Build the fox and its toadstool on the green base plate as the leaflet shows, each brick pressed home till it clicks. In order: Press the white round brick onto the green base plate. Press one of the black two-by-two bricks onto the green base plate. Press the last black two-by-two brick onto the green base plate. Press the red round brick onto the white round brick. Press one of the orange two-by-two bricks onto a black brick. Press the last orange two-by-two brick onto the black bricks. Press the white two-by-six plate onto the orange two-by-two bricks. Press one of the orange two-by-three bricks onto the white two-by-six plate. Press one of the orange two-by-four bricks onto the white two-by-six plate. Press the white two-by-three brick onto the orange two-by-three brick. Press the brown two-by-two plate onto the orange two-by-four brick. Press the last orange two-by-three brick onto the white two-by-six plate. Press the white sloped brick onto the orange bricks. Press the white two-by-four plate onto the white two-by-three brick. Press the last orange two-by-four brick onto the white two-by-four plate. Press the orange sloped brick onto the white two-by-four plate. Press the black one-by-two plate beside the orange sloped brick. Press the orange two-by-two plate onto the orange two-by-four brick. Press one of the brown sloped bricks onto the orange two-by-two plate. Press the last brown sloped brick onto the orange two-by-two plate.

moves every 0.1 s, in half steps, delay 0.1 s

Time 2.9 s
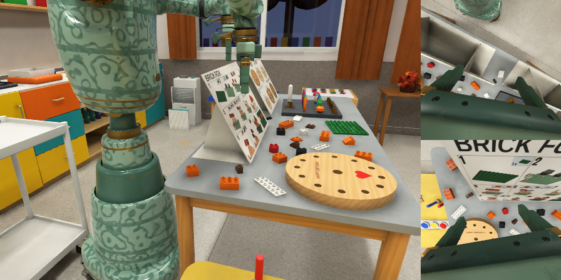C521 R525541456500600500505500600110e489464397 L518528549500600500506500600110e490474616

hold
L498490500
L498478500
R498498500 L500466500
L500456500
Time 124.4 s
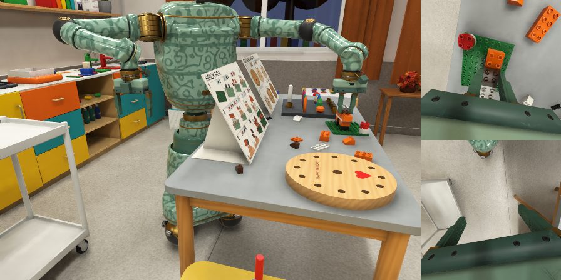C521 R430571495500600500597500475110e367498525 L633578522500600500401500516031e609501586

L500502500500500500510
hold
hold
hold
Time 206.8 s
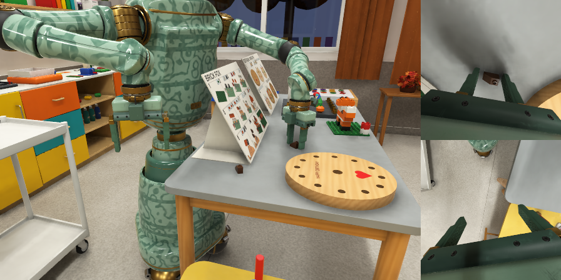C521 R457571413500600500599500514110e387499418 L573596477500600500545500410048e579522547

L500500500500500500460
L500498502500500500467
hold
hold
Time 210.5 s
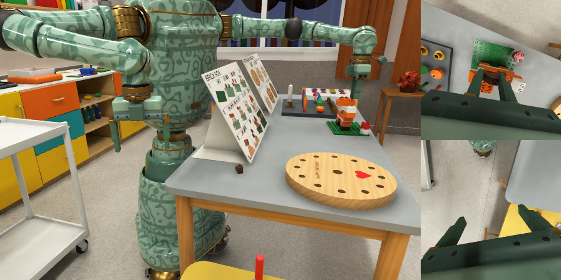C521 R457571413500600500599500514110e387499418 L642564527500600500483500401031e588499575

L500502502
L499500504
L499500506
L495500503
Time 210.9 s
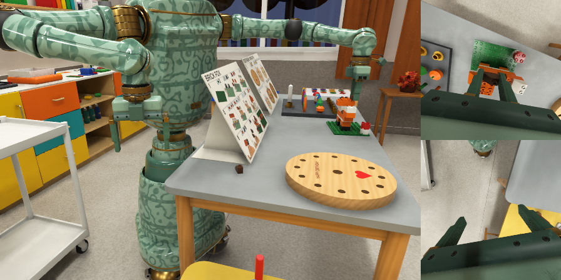C521 R457571413500600500599500514110e387499418 L642566528500600500483500401031e588500575

L494500499
L497500495
L501500496
L502500500
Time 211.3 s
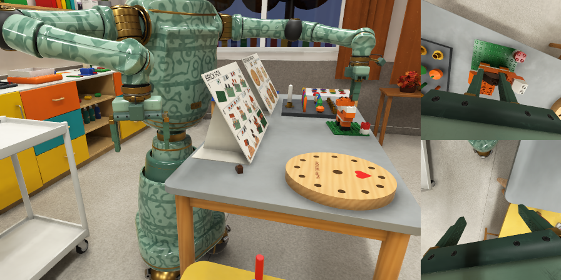C521 R457571413500600500599500514110e387499418 L641566528500600500484500401031e588500576

L502500502
hold
L500504502
L500506502
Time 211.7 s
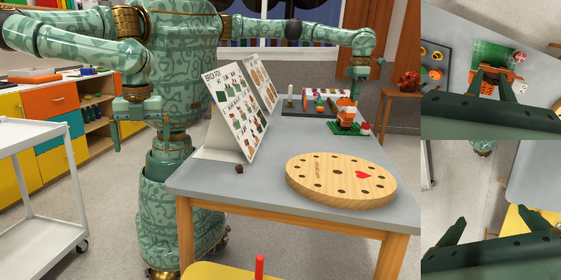C521 R457571413500600500599500514110e387499418 L642566527500600500483500401031e588500575

hold
hold
L500508502
L500510502502500502500
hold
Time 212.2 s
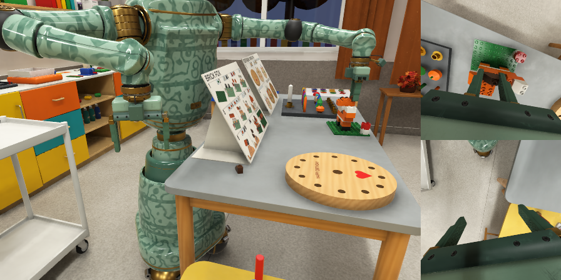C521 R457571413500600500599500514110e387499418 L642567528500600500484500401031e588500575

L500506502
L500508502
hold
L500510502
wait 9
L500506502
L500504500500500500510
hold
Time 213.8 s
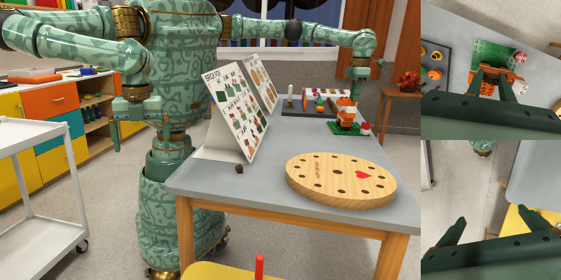C521 R457571413500600500599500514110e387499418 L642567527499600500484500401031e588501574

hold
hold
hold
hold
hold
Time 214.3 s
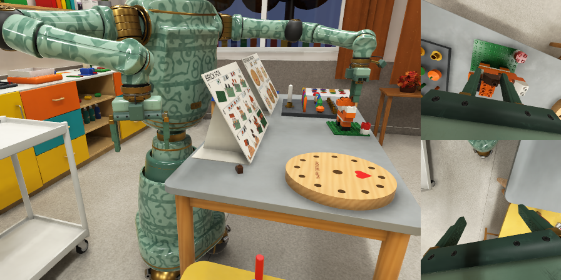C521 R457571413500600500599500514110e387499418 L642567527499600500484500401041e588501574

L498480502
L494460499500502500500
L480442488500508500500
L459440477502514502500
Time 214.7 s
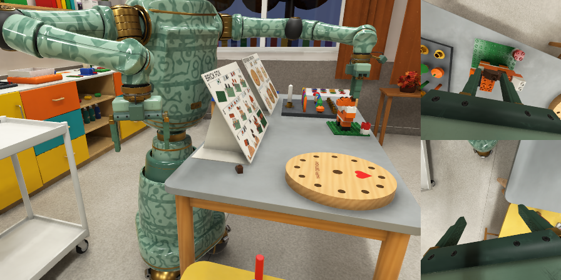C521 R457571413500600500599500514110e387499418 L641562527499600500482500402041e588499575

L436464462502520502500
L417498451501524504500
L410516447501526506500
L410520447501528506500
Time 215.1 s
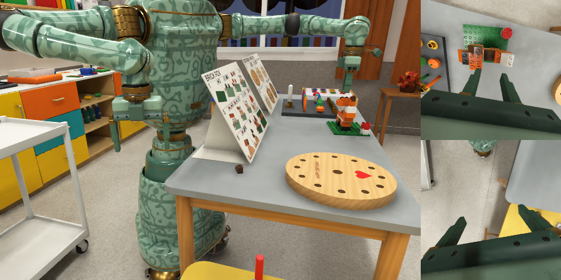C521 R457571413500600500599500514110e387499418 L626557518497600501467500406041e588494578

L408520445501528506500
L408520445503528505500
L410520447503528505500
L410520447501528504500
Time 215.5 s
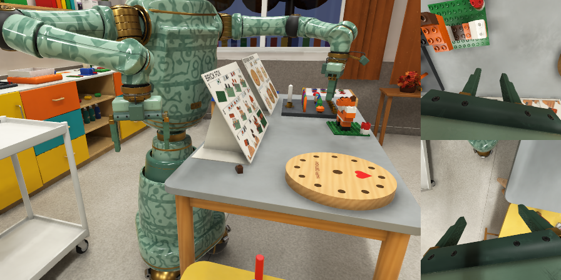C521 R457571413500600500599500514110e387499418 L607561506495600504448501414041e588496573

L410520447501528504500
L410520447503528505500
L412520448503528505500
L412520448503526505500
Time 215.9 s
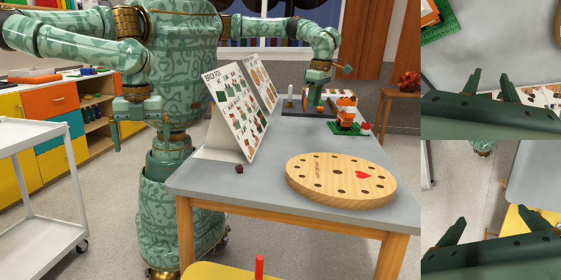C521 R457571413500600500599500514110e387499418 L588566495493599508431501427041e588498563

L412520448503526505500
L415520450501526504500
L427522456502524502500
L441522465502520502500
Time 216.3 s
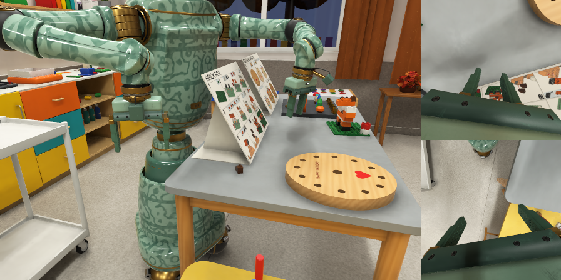C521 R457571413500600500599500514110e387499418 L570570483492599511419500442041e584501549

L465520480502512502500
L487514494
hold
L500502502
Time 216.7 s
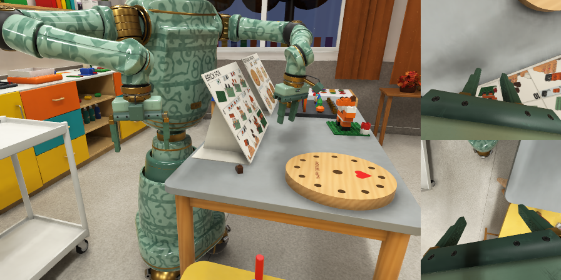C521 R457571413500600500599500514110e387499418 L563574480492599513414500448041e581504541

hold
hold
B500499500
B503491500
